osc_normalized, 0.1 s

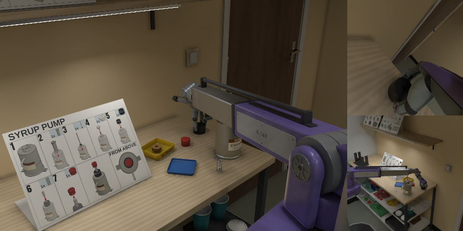R 811 -429 32, 0 0 -100, 25 -97 0, 56, tips 15 9 122, 24 79 123, 6 81 123, -9 32 78, -18 32 70. Base. Camera -157 642 697, 67 -63 -39, -69 -73 -1

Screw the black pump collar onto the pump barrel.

[0.000, 0.000, 0.000, 0.000, 0.000, 0.000, 0.20, 0.000, 0.044, -0.006, 0.000, -0.028, 0.000, -0.001, -0.020, 0.000, 0.000, 0.000, -0.006, 0.000, -0.006, -0.019, 0.000, 0.000, 0.000]
